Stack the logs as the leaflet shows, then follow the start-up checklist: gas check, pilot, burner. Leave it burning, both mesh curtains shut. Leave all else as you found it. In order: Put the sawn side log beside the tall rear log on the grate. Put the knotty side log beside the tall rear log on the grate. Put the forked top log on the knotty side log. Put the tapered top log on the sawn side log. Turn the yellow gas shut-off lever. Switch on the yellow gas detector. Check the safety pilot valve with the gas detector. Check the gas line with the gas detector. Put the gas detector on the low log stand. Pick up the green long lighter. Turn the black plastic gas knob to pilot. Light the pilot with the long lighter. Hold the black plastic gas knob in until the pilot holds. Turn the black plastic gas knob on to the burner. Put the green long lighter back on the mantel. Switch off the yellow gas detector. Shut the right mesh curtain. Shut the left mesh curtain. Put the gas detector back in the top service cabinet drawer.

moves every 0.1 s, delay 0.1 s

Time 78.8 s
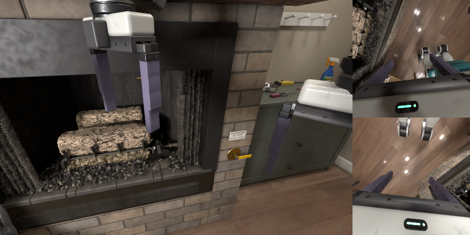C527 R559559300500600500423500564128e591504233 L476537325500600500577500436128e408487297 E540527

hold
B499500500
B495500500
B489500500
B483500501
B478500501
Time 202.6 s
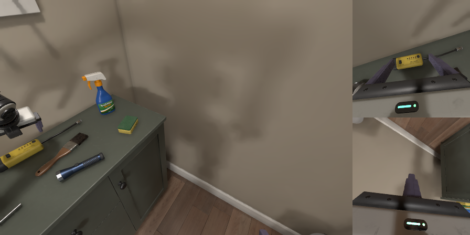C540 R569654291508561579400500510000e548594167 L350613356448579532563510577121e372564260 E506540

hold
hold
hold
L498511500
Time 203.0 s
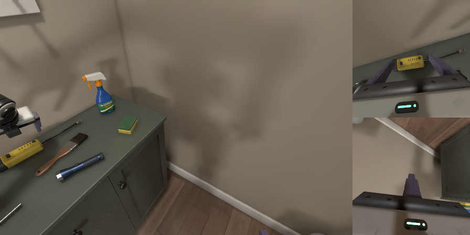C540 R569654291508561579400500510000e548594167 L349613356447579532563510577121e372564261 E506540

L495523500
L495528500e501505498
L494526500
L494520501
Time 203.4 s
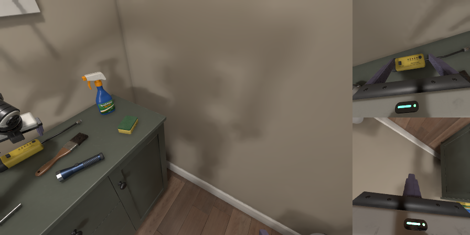C540 R569654291508561579400500510000e548594167 L347621356447579532563510577121e373565260 E506540

L495515502
L497507502
L499502501
L499499500
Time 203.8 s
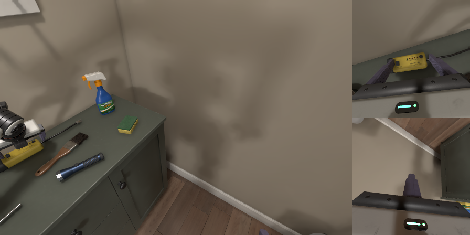C540 R569654291508561579400500510000e548594167 L345628357447579532563510577121e374568261 E506540

hold
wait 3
L500500499
hold
hold
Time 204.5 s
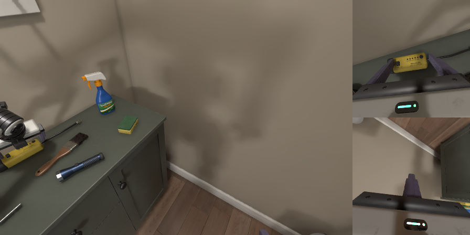C540 R569654291508561579400500510000e548594167 L345628357447578532563510577121e373567260 E506540

hold
L500500500500500500473
hold
hold
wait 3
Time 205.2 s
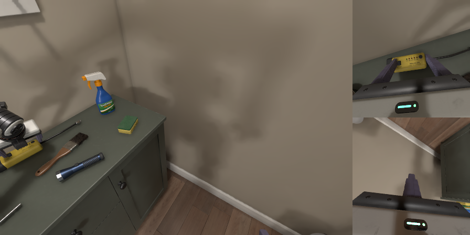C540 R569654291508561579400500510000e548594167 L345628357447579532563510577100e373567260 E506540

hold
L500500500500500500492
hold
hold
L500500500500500500516
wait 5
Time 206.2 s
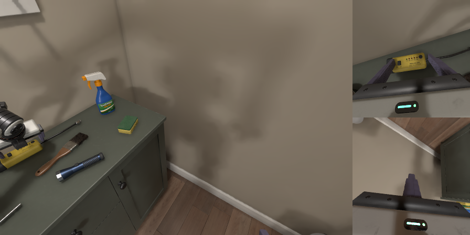C540 R569654291508561579400500510000e548594167 L345628357447579532563510577116e373567260 E506540

L502493499
L506481496
L506469493501502500500
L502461491501505499500
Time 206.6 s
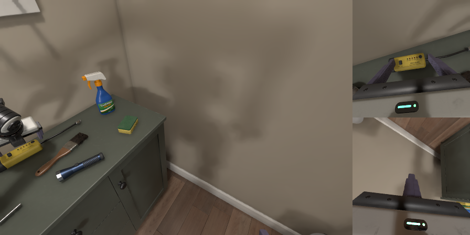C540 R569654291508561579400500510000e548594167 L347622356447578533563510577116e372566260 E506540

L494463489501510498500
L488473489500515498500
L488482490499518498500
L491488491498518497500
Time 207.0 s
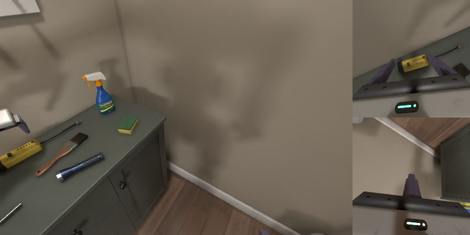C540 R569654291508561579400500510000e548594167 L344608351456579542576508565116e365552250 E506540

L494491492497518497500
L496495492496518497500
L498498493496517497500
L500500493496517497500
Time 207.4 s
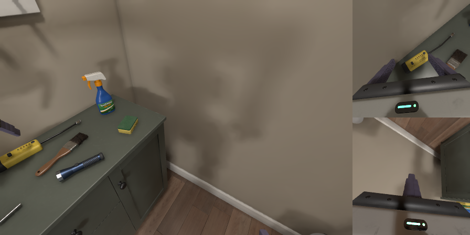C540 R569654291508561579400500510000e548594167 L341605347472583549591507541116e363534242 E506540

L501502493496518497500
L501503494497518497500
L501505495498518497500
L502507495499518496500
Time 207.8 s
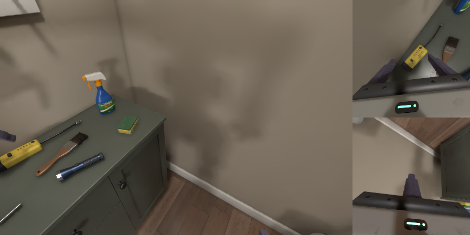C540 R569654291508561579400500510000e548594167 L341606345488586550599504515116e363529240 E506540

L503509496500518496500
L503509496502518497500
L503511497504518497500
L502512498506518497500
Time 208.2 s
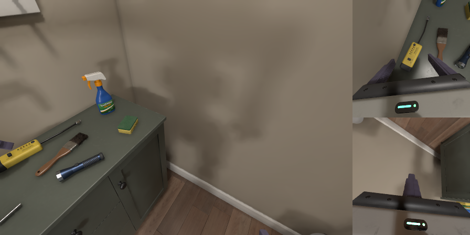C540 R569654291508561579400500510000e548594167 L342609343507585552599499488116e363532240 E506540

L501513499507517498500
L500513500509515498500
L500511500509512498500
L499508500508509499500
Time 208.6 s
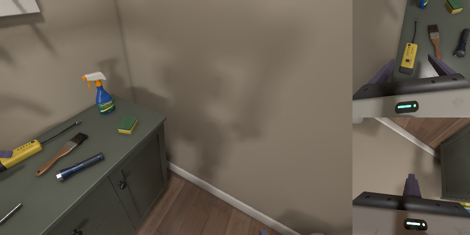C540 R569654291508561579400500510000e548594167 L342615342524578558593498465116e363537242 E506540

L500505500505506500500
hold
hold
L500500500
hold
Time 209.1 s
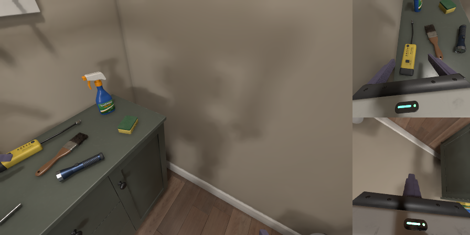C540 R569654291508561579400500510000e548594167 L342617342528574561591500458116e363541243 E506540

hold
L500513500
L500525501
L500531501500501500500
L500529502
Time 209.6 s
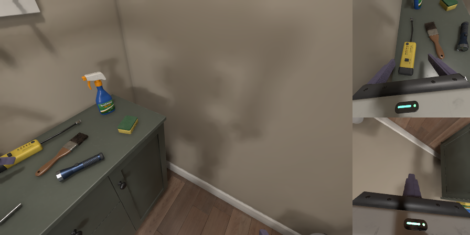C540 R569654291508561579400500510000e547594167 L342622343529574561591500458116e363544245 E506540

L502523504
L503516507
L502508505
hold
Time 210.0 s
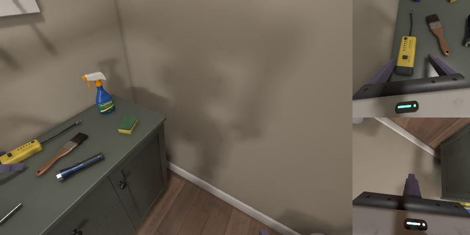C540 R569654291508561579400500510000e548594167 L343632344529574560590500457116e365552249 E506540

hold
L500500500500500500460
L500500500500500500460
L500500500500500500460
hold
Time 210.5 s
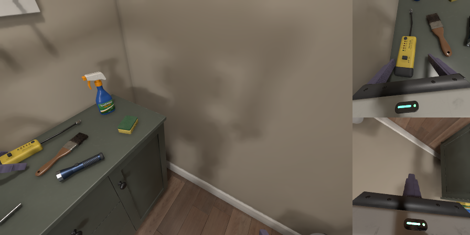C540 R569654291508561579400500510000e548594167 L343633345529574560590500457116e365553249 E506540

L500500500500500500460
L500500500500500500460
L500500500500500500460
L500500500500500500460
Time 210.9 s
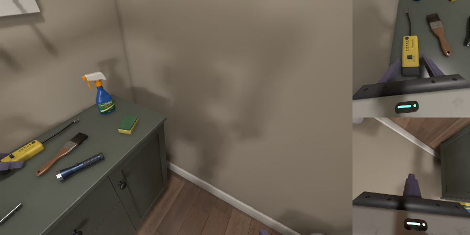C540 R569654291508561579400500510000e548594167 L343633345529574560590500457070e365553249 E506540

L500500501500500500490
L500500501500500500490
L500500500500500500490
hold
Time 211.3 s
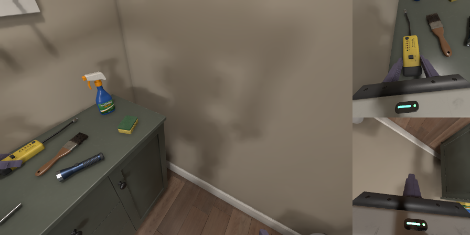C540 R569654291508561579400500510000e548594167 L343633345529574560590500457060e365553249 E506540

L500498500
L500489500
L500476500
L502461499501500500500
L508453497501502500500
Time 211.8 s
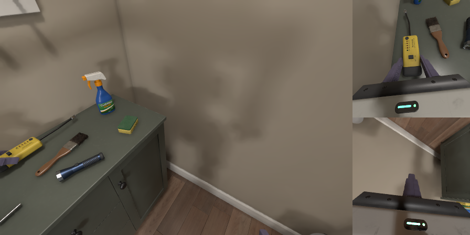C540 R569654291508561579400500510000e548594167 L344624345529574560590500457060e364546246 E506540

L524459492502507501500
L541471488502512502500
L550481484502515503500
L552485483502516503500
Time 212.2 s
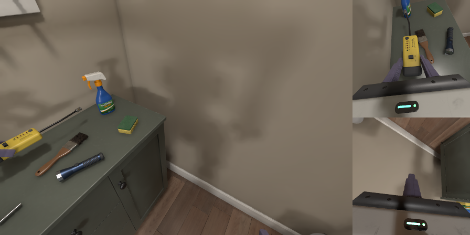C540 R569654291508561579400500510000e548594167 L356611341534574558584504446060e362534240 E506540

L553486482501516502500
L553488482500516501500
L553490481500516501500
L554491481499516500500
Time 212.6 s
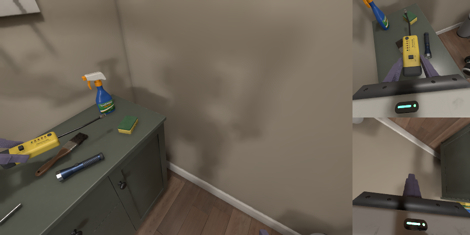C540 R569654291508561579400500510000e547594167 L382605332545576548567508426060e364521233 E506540

L554492480498516500500
L553493479497516499500
L553496478496515499500
L553497479496514498500
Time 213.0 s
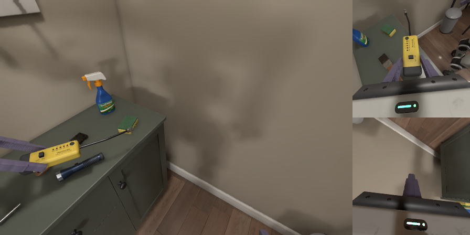C540 R569654291508561579400500510000e547594167 L403603324553577535550505413060e364519232 E506540

L553499478496514497500
L552501477495514497500
L552504477494513496500
L551505477494511495500
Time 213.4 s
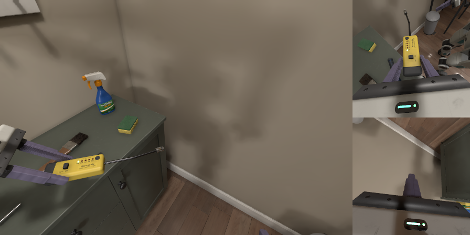C540 R569654291508561579400500510000e547594167 L429603313562577514528495404060e363525237 E506540

L551508476494510495500
L550510476495509494500
L549513477495506492500
L548515477495504491500
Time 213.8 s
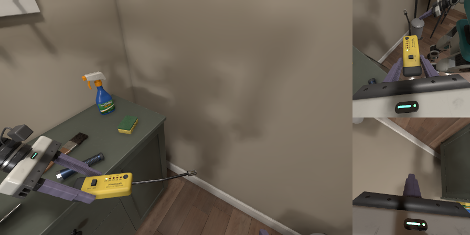C540 R569654291508561579400500510000e547594167 L448607303568573501516487402060e363535242 E506540

L547519477497501491500
L545522478499498490500
L542525479501495489500
L539528481504492488500
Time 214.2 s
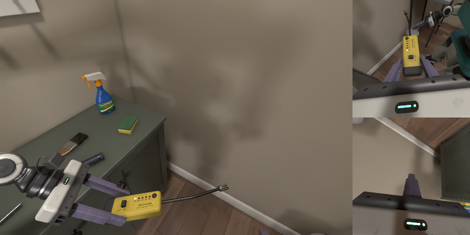C540 R569654291508561579400500510000e547594167 L469616294578563498513481403060e364550246 E506540

L533528484506489488500
L526526487508488489500
L520524489509487491500
L516522491510487492500
